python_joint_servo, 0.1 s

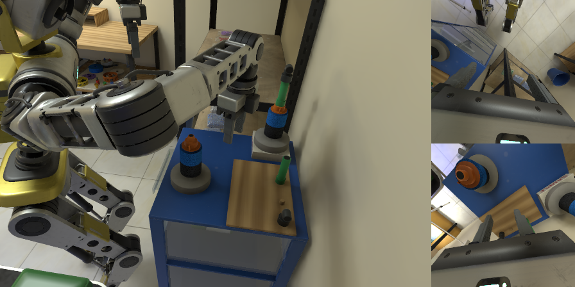R joints 125 49 -113 94 -67 92 -88, 455 -257 171, 0 1 -100, 77 64 0, 46. L joints 143 38 -98 118 -41 94 -102, 270 110 269, 0 0 -100, 0 100 0, 110. Torso joints 374. Base. Camera 208 -746 558, 30 73 -61, 94 -34 6
right.servo_j([2.176, 0.850, -1.979, 1.641, -1.175, 1.608, -1.544])
right.gripper.move(0.046)
left.servo_j([2.503, 0.658, -1.710, 2.053, -0.721, 1.634, -1.773])
left.gripper.move(0.110)
torso.move(0.374)
base.move(0.000, 0.000, 0.000)

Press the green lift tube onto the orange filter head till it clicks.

right.servo_j([2.070, 0.771, -1.968, 1.419, -1.222, 1.590, -1.812])
right.gripper.move(0.043)
